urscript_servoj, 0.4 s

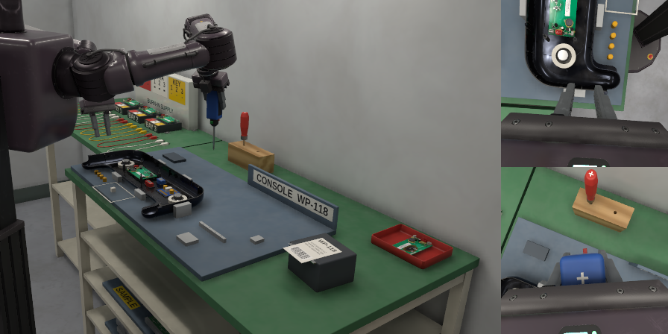R joints 115 58 -106 94 -76 -5 134, 597 -340 256, 42 -7 -90, -15 -99 0, 42. L joints 105 21 -118 84 -59 34 31, 506 43 131, -20 -28 -94, -81 58 0, 30. Torso joints 772. Base. Camera -1024 -943 664, 90 26 -34, 29 -95 4
servoj([2.0060, 1.0180, -1.8548, 1.6468, -1.3211, -0.0789, 2.3365]) # right
rq_move(158) # right
servoj([1.8374, 0.3701, -2.0533, 1.4575, -1.0313, 0.5919, 0.5350]) # left
rq_move(186) # left
set_torso([0.772])
set_base([0.000, 0.000, 0.0000])

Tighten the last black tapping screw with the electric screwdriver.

servoj([2.0317, 1.1297, -1.8337, 1.9579, -1.2504, 0.0227, 2.0836]) # right
rq_move(181) # right
servoj([1.8384, 0.3705, -2.0532, 1.4573, -1.0320, 0.5926, 0.5346]) # left
set_base([0.000, 0.000, 0.0002])
